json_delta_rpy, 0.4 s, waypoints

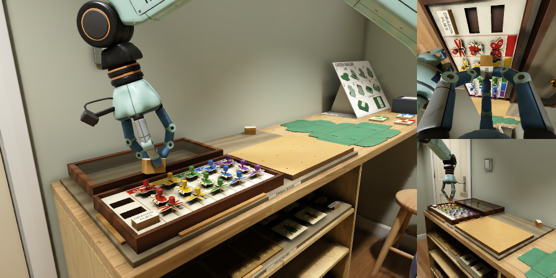R 440 294 113, -15 -22 -96, 83 -56 0, 19, tips 0 -19 147, 17 10 146, -12 7 143. Base. Camera -35 561 291, 74 -62 -27, -65 -76 -3

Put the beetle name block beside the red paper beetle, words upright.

{"arm": {"position": {"x": -24.8, "y": 60.6, "z": -13.8}, "rotation": {"roll": 1.3, "pitch": 1.2, "yaw": 3.7}, "grip": 0.03, "thumb": {"thumb_x": 0.0, "thumb_y": 5.8, "thumb_z": -2.3}, "index": {"index_x": -5.2, "index_y": -7.2, "index_z": -3.1}, "middle": {"middle_x": -0.1, "middle_y": -0.1, "middle_z": 0.1}}}
